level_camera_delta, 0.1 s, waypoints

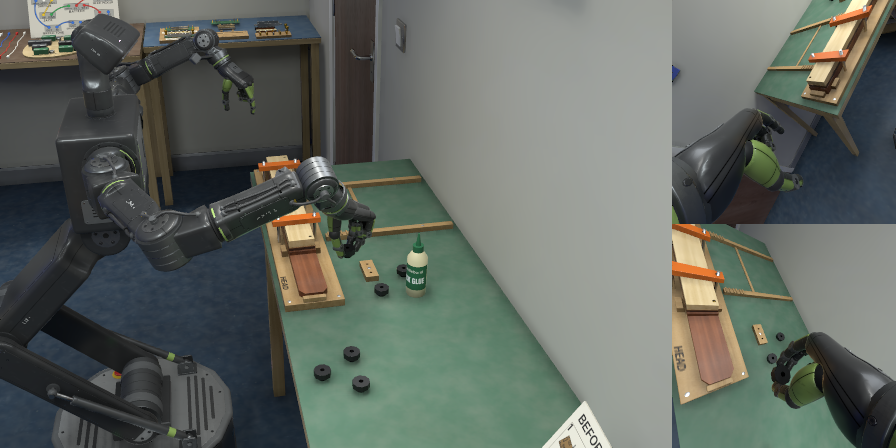R 20 758 1267, 1 100 -1, 62 1 79, 23, tips 15 28 124, 23 66 125, 6 66 125, -10 43 56, -22 41 51. L -294 764 2106, 1 100 0, -93 0 37, 49, tips 15 -3 125, 15 -90 126, 6 -44 74, -10 -40 66, -21 -39 60. Base. Camera 916, 0 48 87, 100 0 0

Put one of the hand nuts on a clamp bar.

R492501537501492501485t502525491i499489496m500487495r500500500l500500501 L500500499500500500501t500500500i500499500m500500499r500500500l500500500 B500501500
